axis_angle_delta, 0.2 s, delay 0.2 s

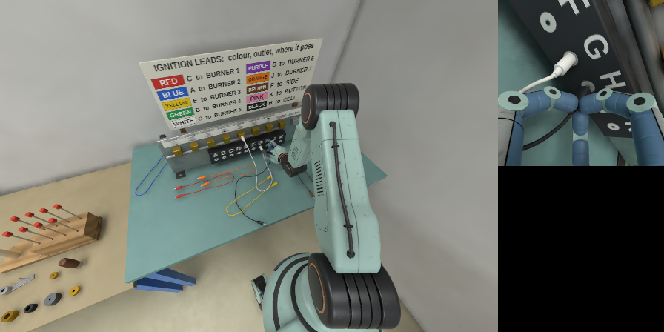R 595 -173 887, 91 -3 -42, 19 -87 46, 5, tips 0 -12 133, 6 3 133, -10 5 133. Base. Camera 39 181 1547, 57 -24 -78, -38 -92 0

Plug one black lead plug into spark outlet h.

position: 1.2 0.0 0.1; rotation: -0.25 -0.91 0.34 0.1; gripper: 0.0; thumb: 0.0 0.5 -0.3; index: -0.4 -0.2 -0.4; middle: 0.6 -0.3 -0.4
base: 0.0 0.0 0.0
